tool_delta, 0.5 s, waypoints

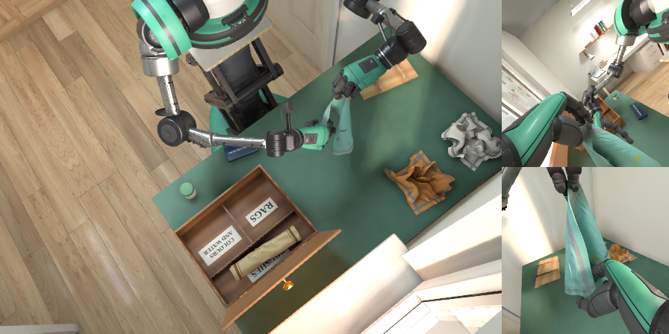R 76 1213 575, 17 71 68, 97 -1 -24, 14, tips 15 32 124, 23 61 125, 6 61 125, -10 41 66, -21 39 59. L 123 1033 577, -37 91 -20, 81 42 40, 0, tips 16 -45 121, 23 -54 124, 5 -54 124, -10 -43 56, -22 -42 51. Base. Camera 2203, -11 93 34, 99 12 0

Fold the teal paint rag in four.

R497502497500500500499t500500500i500500500m500500500r500500500l500500500 L500500500t500495498i500503499m501503499r500500500l501501501 B500500500
